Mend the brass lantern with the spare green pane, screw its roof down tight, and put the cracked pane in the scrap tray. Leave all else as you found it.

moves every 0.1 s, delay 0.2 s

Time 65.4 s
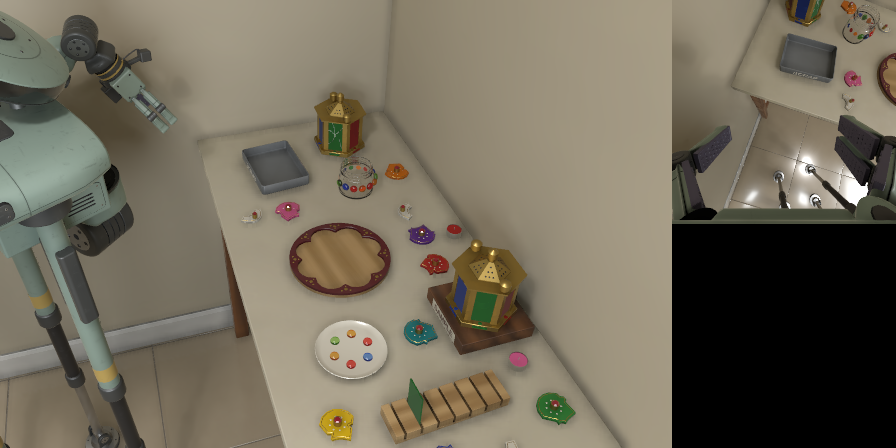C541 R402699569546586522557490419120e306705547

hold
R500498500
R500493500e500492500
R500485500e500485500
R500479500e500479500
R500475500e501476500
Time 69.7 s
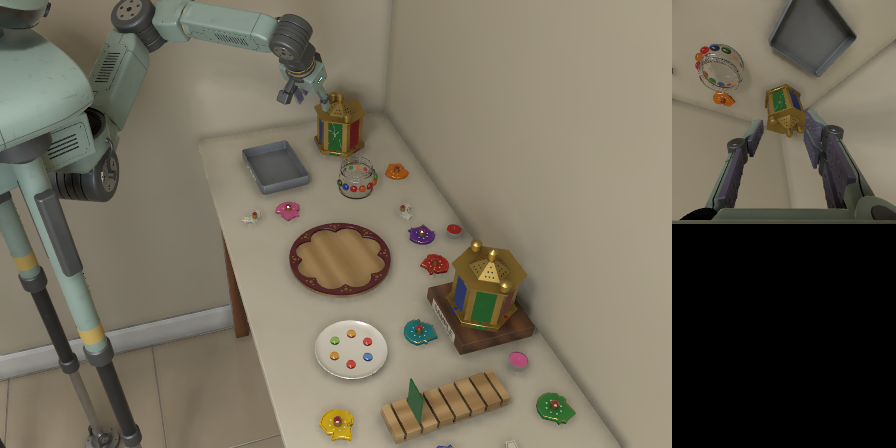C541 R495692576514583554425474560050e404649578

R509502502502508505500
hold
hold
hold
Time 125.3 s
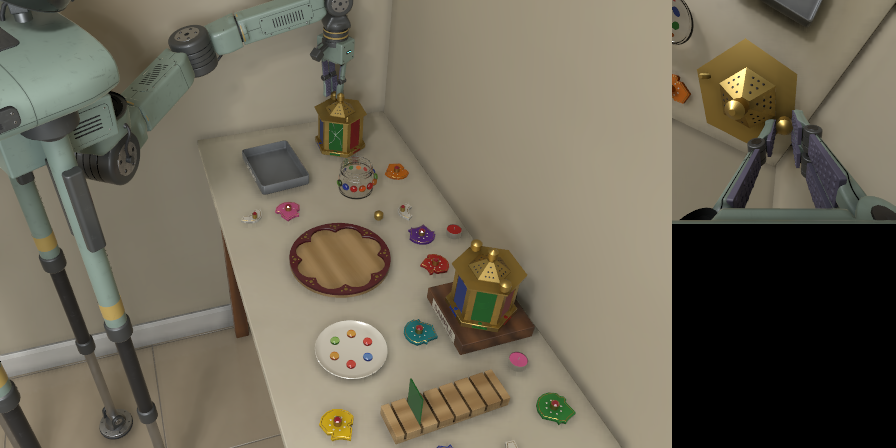C541 R503715629500600500413500549019e421673597

R500499500500440500500
R500499500500439500500
R500499500499440500500
R500499500499439500500
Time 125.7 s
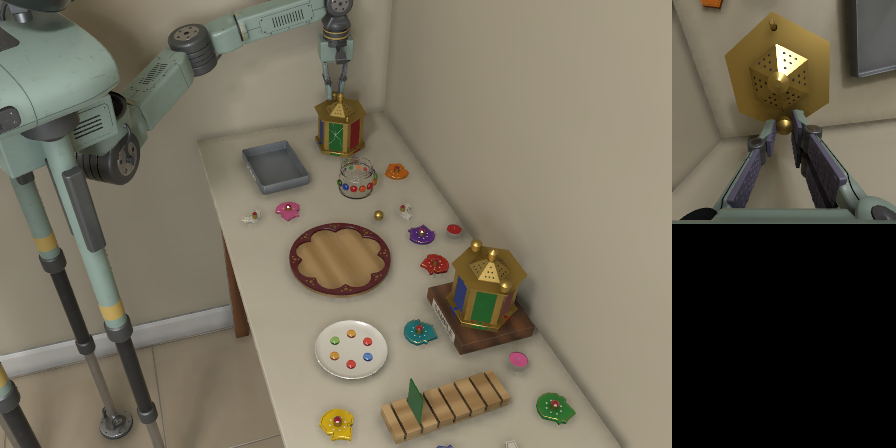C541 R503715630500600500408500462019e421673597

R500499500500439500500
R500499500500440500500e499501500
R500499500500441500500
R501499500500439500500
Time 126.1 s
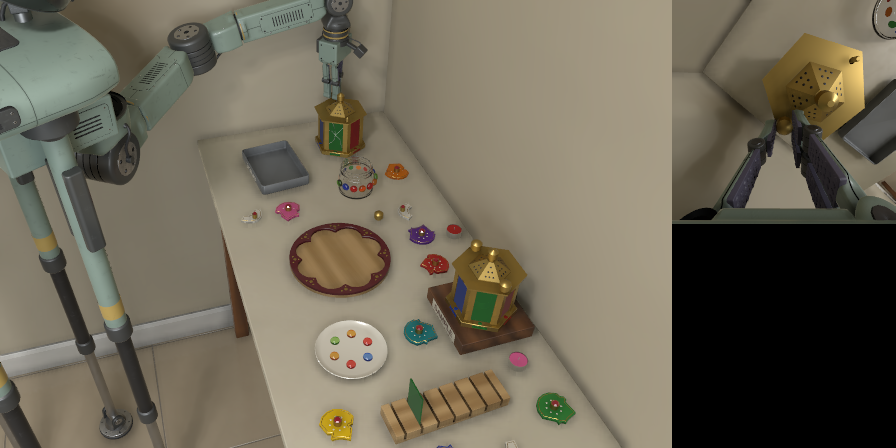C541 R503715630500600500472500404019e421672597

R501499500500439500500
R501499500500440500500
R500499500500439500500
R500499500500440500500
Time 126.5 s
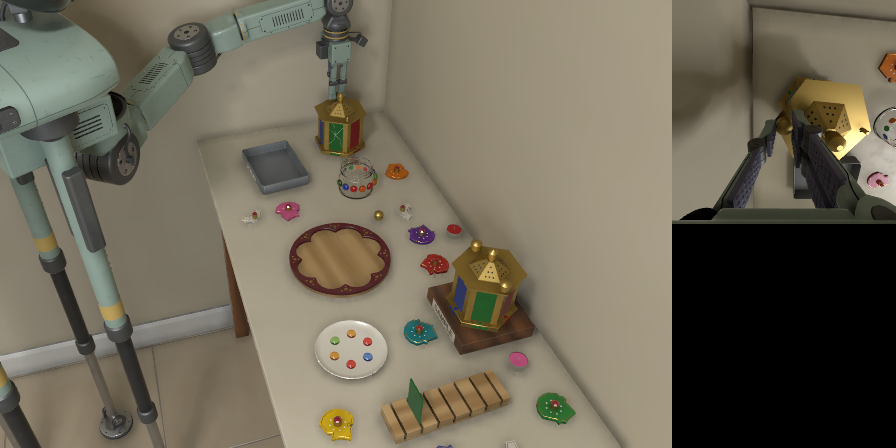C541 R503715629500600499558500419019e421672597

R501499500500440500500
R501499500501440500500e500501500
R501499500501440500500
R499500500499438498500
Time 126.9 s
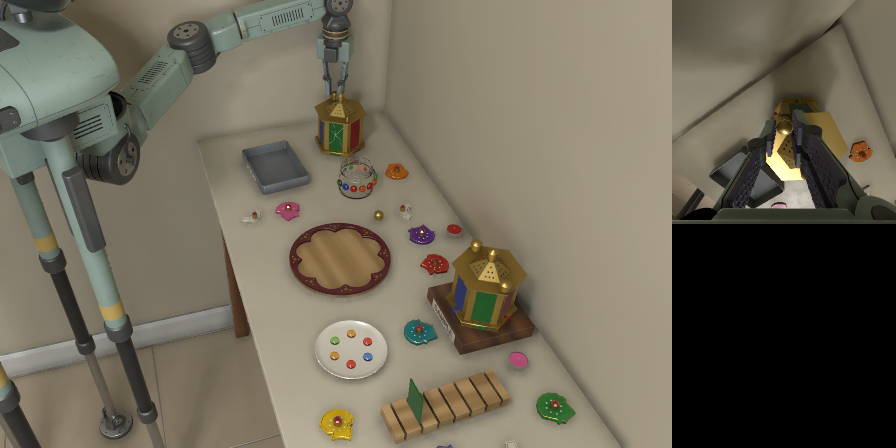C541 R503715629499600501600501493019e421671597

R498499500498438497500
R498499500498438497500
R498499500498439497500
R498499500499444500500
